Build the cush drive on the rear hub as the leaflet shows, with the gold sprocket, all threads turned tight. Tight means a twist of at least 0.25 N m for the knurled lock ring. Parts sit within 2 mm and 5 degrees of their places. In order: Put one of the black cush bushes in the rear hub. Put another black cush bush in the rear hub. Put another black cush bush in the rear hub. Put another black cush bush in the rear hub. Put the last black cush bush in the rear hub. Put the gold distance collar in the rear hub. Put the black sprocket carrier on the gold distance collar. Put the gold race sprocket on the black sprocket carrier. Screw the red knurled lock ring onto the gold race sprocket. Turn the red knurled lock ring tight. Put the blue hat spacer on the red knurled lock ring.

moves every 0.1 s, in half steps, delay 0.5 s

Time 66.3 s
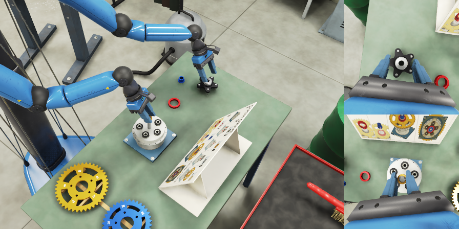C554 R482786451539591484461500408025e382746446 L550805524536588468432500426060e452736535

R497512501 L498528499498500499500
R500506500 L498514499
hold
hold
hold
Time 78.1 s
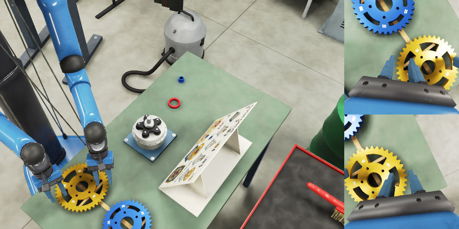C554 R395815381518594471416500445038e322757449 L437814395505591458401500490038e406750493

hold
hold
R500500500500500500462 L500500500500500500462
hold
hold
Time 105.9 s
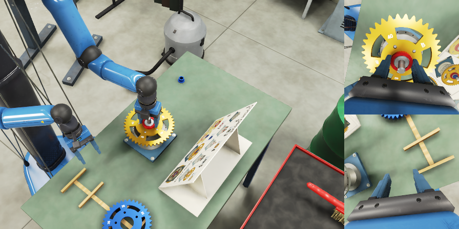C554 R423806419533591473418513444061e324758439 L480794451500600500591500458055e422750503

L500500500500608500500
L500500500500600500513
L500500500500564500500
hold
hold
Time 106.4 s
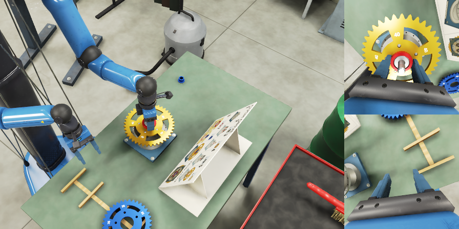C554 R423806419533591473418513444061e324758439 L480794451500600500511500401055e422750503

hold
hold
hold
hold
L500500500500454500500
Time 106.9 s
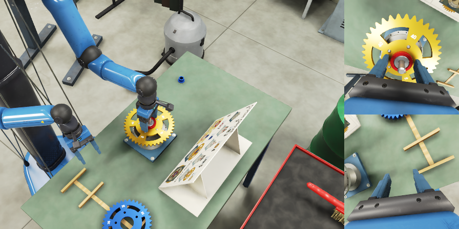C554 R423806419533591473418513444061e324758439 L481794451500600500454500411068e422750503

L500500500500410500500
L500500500500394500500
L500498500500392500500
L500498500500392500500
L500498500500390500500
L500500500500392500500
L500500500500392500500
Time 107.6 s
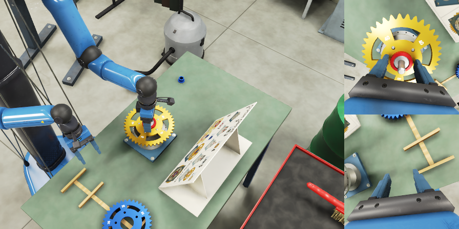C554 R423806419533591473418513444061e324758439 L481794451500600500496500400068e422750503

L500500500500392500500
L499500502500392500500
L499498502500392500500
L500498500502392501500
L498500499502392501500
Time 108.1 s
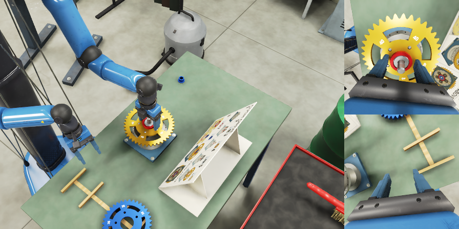C554 R423806419533591473418513444061e324758439 L481794451500600500583500445068e422750503

L498500499500390500500
L500498500500392500500
L500498500500392500500
L500500500500392500500
L500500500500392500500
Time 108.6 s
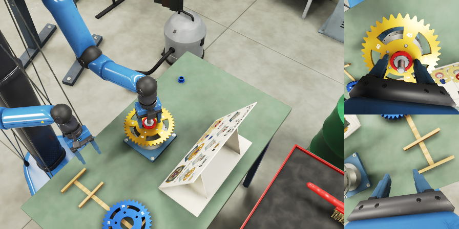C554 R423806419533591473418513444061e324758439 L481794451499600501590500543068e422750503

L500500500500392500500
L500498500500392500500
L500498500500392500500
L500500500500392500500
L500500500500392500500
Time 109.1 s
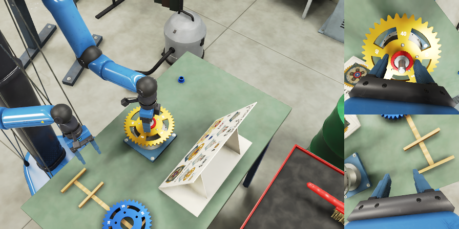C554 R423806419533591473418513444061e324758439 L480794451499600500510500600068e422749503

L499500502500390500500
L499498502500390500500
L500498500500392500500
L500500500502396501500
L500500500502406501460
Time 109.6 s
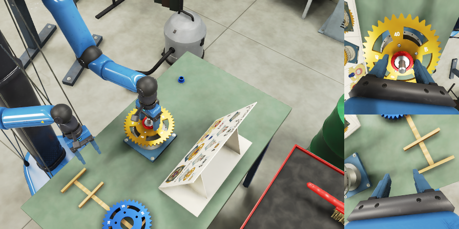C554 R423806419533591473418513444061e324758439 L481794451499600500420499560068e422749503

L500500500500438500460
L500498500501474498460
hold
L500500500500498500460
L500500500500500500490
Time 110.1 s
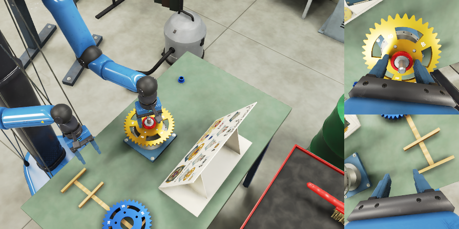C554 R423806419533591473418513444061e324758439 L481794451499600500407499464068e422750503

L500498500500500500490
L500498500500500500490
hold
hold
hold
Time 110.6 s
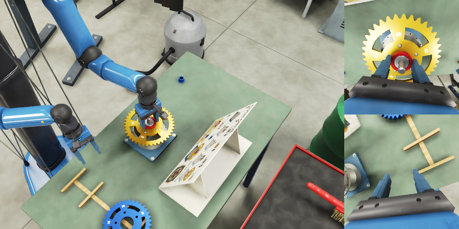C554 R423806419533591473418513444061e324758439 L481794451500600500416500446055e422750503

hold
L500500500500546500500
L500500500500592500500
L500500500500608500500
L500500500500608500500
L500500500500608500500
L500500500499608502500
L500500500499608502500
L500500500500608500500
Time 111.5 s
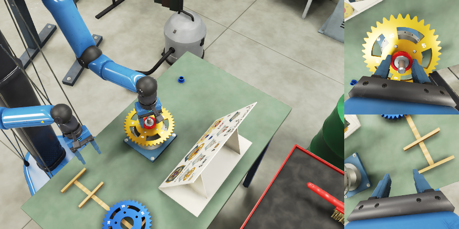C554 R423806419533591473418513444061e324758439 L481794451499600500403499477055e422749503

L500500500500610500500
L502500501499608502500
L503500499499608502500
L503500499500608500500
L503500499498608499500
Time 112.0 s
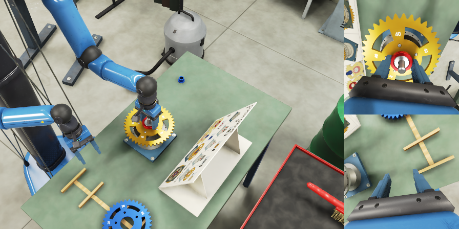C554 R423806419533591473418513444061e324758439 L480794451499600500430499571055e422749503

L501500498498608499500
L501500498500610500500
L501500498500610500500
L501500498500608500500
L501500498500608500500
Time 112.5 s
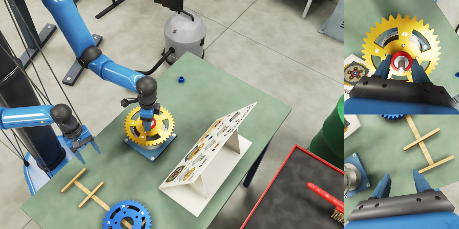C554 R423806419533591473418513444061e324758439 L480794451499600501525500597055e422749503

L501500498497608501500
L501500498497608501500
L501500498500608500500
L499500497500610500500
L499500497500610500500
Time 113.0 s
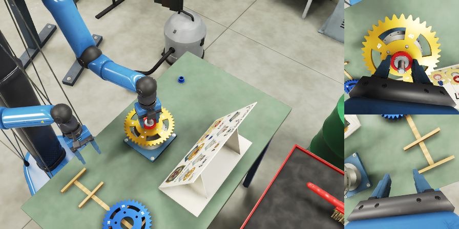C554 R423806419533591473418513444061e324758439 L480794452500600501596500528055e422750503

L499500497497608501500
L498500499497608501500
L498500499500608500500
L498500499500608500500
L498500499499602502513
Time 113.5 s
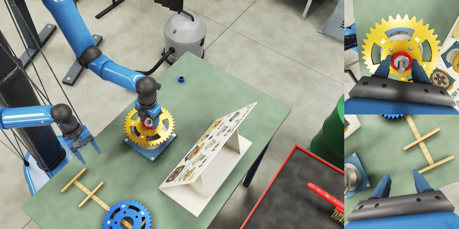C554 R423806419533591473418513444061e324758439 L481794451500600501574500432055e422750503

L500500500499564502500
L500500500500522500500
hold
hold
hold
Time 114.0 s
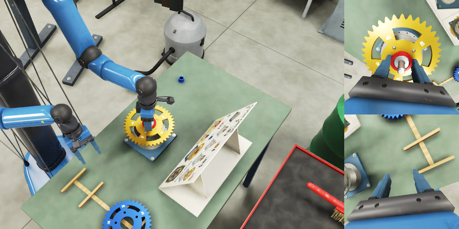C554 R423806419533591473418513444061e324758439 L481794451500600500481500402055e422750503

L499498502500454500500
L499498502500408500500
L500500500500392500500
L500500500500392500500
L500498500500392500500
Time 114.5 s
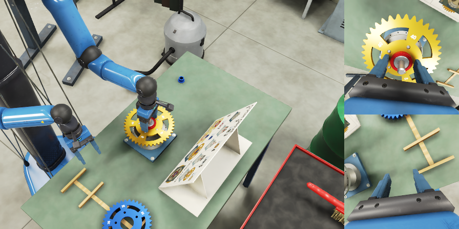C554 R423806419533591473418513444061e324758439 L481794451500600500454500411068e422750503

L500498500500392500500
L500500500500392500500
L500500500500392500500
L498500499500392500500
L498498499500392500500
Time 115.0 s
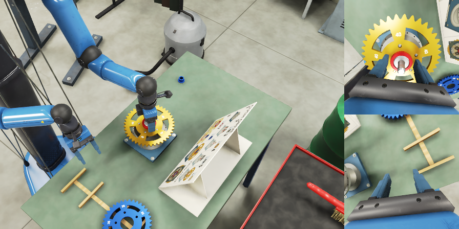C554 R423806419533591473418513444061e324758439 L481794451500600500536500407068e422750504

L499498502502392501500
L499500502500392500500
L500500500500396500500
L500500500500406500460
L500498500500438500460
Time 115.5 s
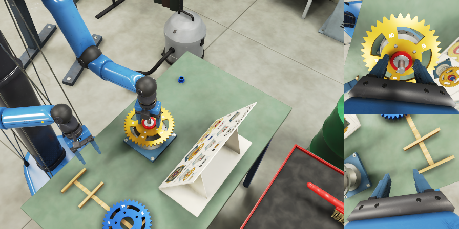C554 R423806419533591473418513444061e324758439 L481794451500600500599500483068e422750503

L500498500500472500460
hold
L500500500500500500460
L500500500500500500490
L500500500500500500490
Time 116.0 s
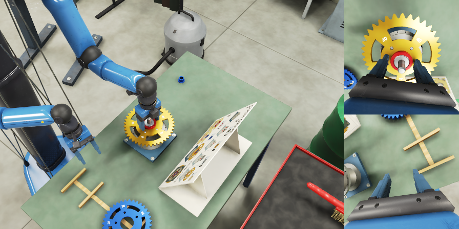C554 R423806419533591473418513444061e324758439 L480794451500600501572500569068e422750503

L500500500500500500490
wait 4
L500500500500542500500
L500500500500586500500
L500500500500600500500
L500500500499600502500
L500500500499600502500
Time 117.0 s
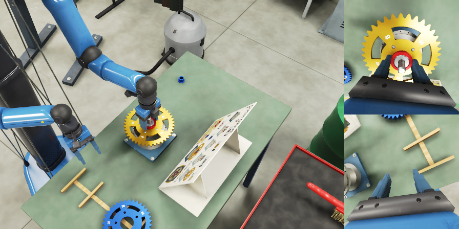C554 R423806419533591473418513444061e324758439 L481794451500600501567500574055e422749503

L500500500500600500500
L500500500500600500500
L500500500500600500500
L500500500500600500500
L500500500500596500500
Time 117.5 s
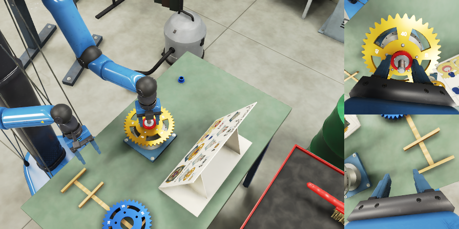C554 R423806419533591473418513444061e324758439 L480794451500600500600500504055e422750503

L502500501500574500500
L502500501500550500500
L500500500500532500500
L501500498499522502500
hold
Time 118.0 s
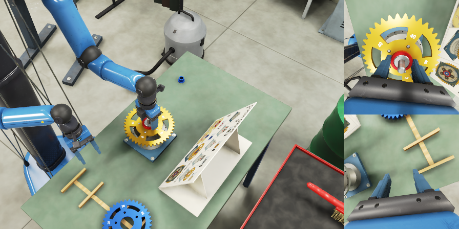C554 R423806419533591473418513444061e324758439 L480794451500600500562500421055e422750503

L500500500498508499500
hold
hold
L501500498500504500513
hold
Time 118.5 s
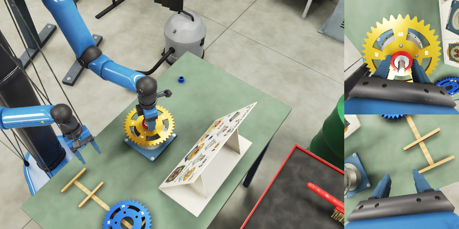C554 R423806419533591473418513444061e324758439 L481794451499600500530500405055e422750503

hold
hold
hold
hold
L499496502
L499482502499502497500
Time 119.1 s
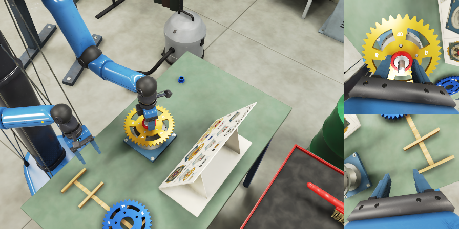C554 R423806419533591473418513444061e324758439 L481794451500600500529500404056e422750503

L502466501499504497500
L513462505499502497500
L529464509498500495480
L545472517499498493500
L557480526499496493500
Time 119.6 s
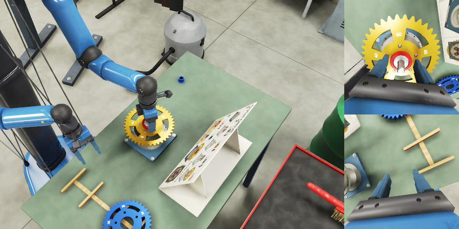C554 R423806419533591473418513444061e324758439 L481793451500600500528500404068e422750503

L558490535498494492500
L554496543498494492500
L548502550500494491500
L541504556500494491500
L532508563500494491500
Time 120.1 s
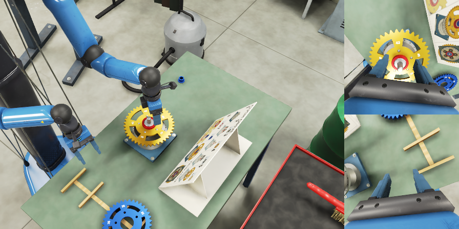C554 R423806419533591473418513444061e324758439 L488784454505600499527497404068e425748503

L527512569500494491500
L520518581501494489500
L518522594502492488500
L516526602504492488500
L514526605505492487500
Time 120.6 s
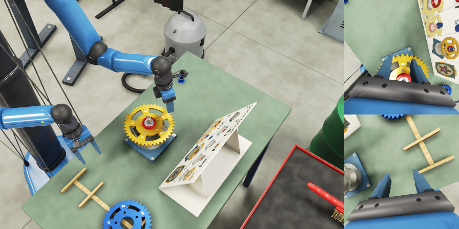C554 R423806419533591473418513444061e324758439 L502784467512599498532494406048e429748507

L514528605507492488500
L515530603508492489500
L521532602508492489500
L526536600508492489500
L531538596510494490500
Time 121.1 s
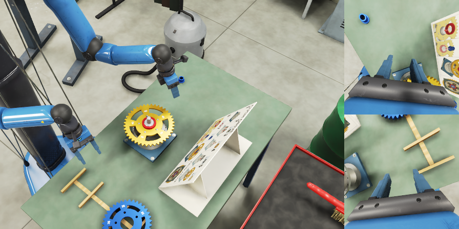C554 R423806419533591473418513444061e324758439 L507790492522597501538492408048e423753518

L532542589512496490500
L529544577512498490500
L526546562511502492500
L519544537509504496500
L509538516506504497500
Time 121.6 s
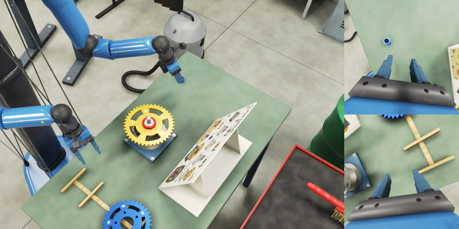C554 R423806419533591473418513444061e324758439 L513799520532594509544494410048e416756526

L503524504
L500512500
hold
hold
hold
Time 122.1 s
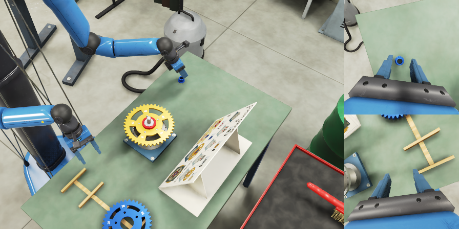C554 R423806419533591473418513444061e324758439 L519811536538591517543499410048e417755529

L498520499
L497538501
L497538501
L500528500
L500514500
L500504500
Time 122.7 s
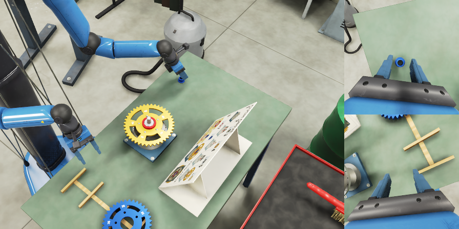C554 R423806419533591473418513444061e324758439 L520814537539590518542500409048e417755529

hold
L498500499499500502460
L498498499499500502460
L500498500500500500460
L500500500500500500460
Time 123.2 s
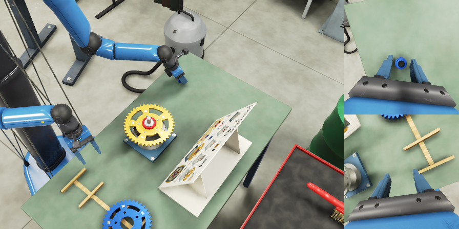C554 R423806419533591473418513444061e324758439 L519822537539591518542500409048e418755529

L500500500500500500469
hold
hold
hold
hold
hold
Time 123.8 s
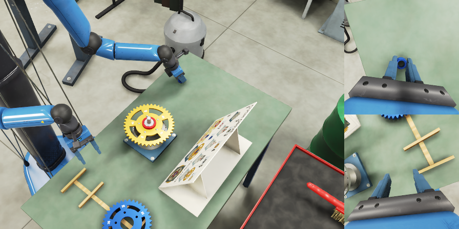C554 R423806419533591473418513444061e324758439 L519822537538591518542500409025e418755529

L498482499
L497462496
L492452485
L488448471498502499500
L481442454498508499500
L473442440500512500500
L468442429500514500500
L465446420499516502500
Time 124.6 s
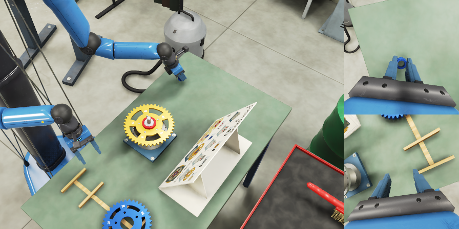C554 R423806419533591473418513444061e324758439 L519817536538591518542500409025e417755529

L464448415499518502500
L462452414500520500500
L463456412500522500500
L462458410499522502500
L460458409499522502500
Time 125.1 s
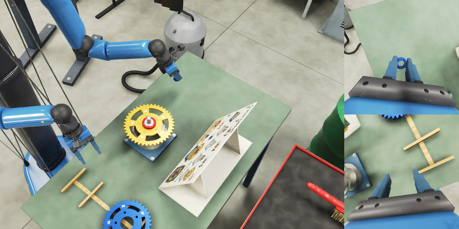C554 R423806419533591473418513444061e324758439 L512801521540591513534499406025e411757527

L462460410499524502500
L463462408500524500500
L461462407500524500500
L459464406499524502500
L460466409499522502500
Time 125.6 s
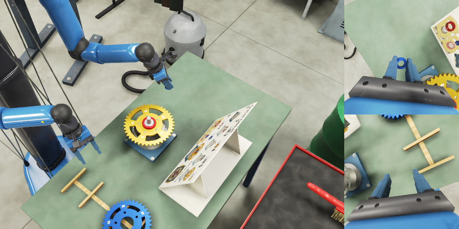C554 R423806419533591473418513444061e324758439 L502788497542591506515499401025e407757524

L460472409500522500500
L463478412500522500500
L469488427499520502500
L475500441499516502500
L485516465500510500500
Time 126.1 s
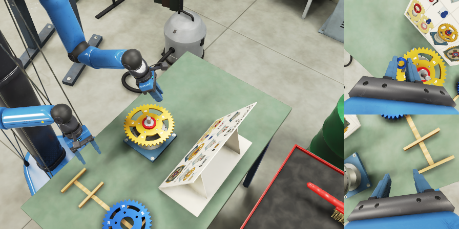C554 R423806419533591473418513444061e324758439 L491778472542591497493499400025e408757519

L492524485
L497522496498502499500
L500510500
L500504500
hold
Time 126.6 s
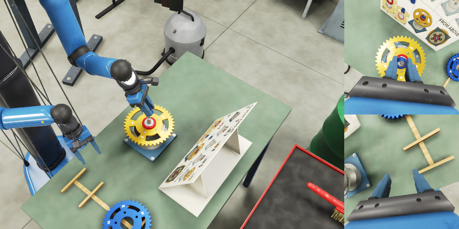C554 R423806419533591473418513444061e324758439 L482775452540591490476500403025e409755511

hold
hold
L501502503502500501500
L501506503
L501512503
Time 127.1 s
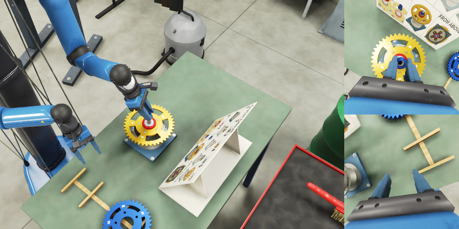C554 R423806419533591473418513444061e324758439 L482779451541591489475499403025e408756512

L499516502
L499526502
L500534500
L500534500
L500526500
hold
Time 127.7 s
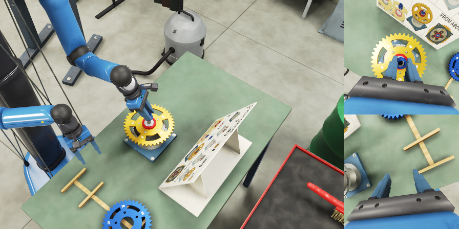C554 R423806419533591473418513444061e324758439 L482780451540591489475500403025e408756512

L498502499
hold
hold
L500502500500500500515
hold
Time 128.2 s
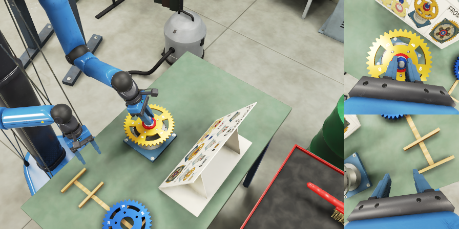C554 R423806419533591473418513444061e324758439 L482788451540591489475500403025e406756514

hold
hold
hold
hold
L499494502
L499478502
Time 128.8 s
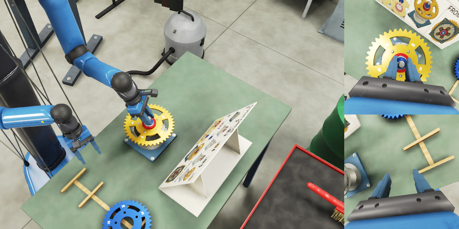C554 R423806419533591473418513444061e324758439 L482789451541591489475500403025e406756514

L499460502
L496450507500498500500
L491454518500496500520
L481466531500494500500
L471478546500494500500
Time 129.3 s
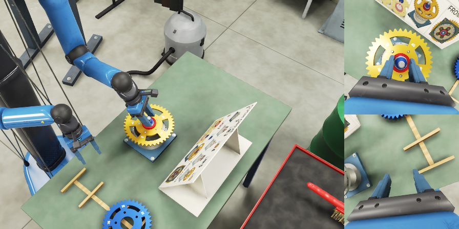C554 R423806419533591473418513444061e324758439 L482788451540591489475500403040e406756514

L463492562500494500500
L456504574500494500500
L451518583502494501500
L449526588503494499500
L446530589504494500500
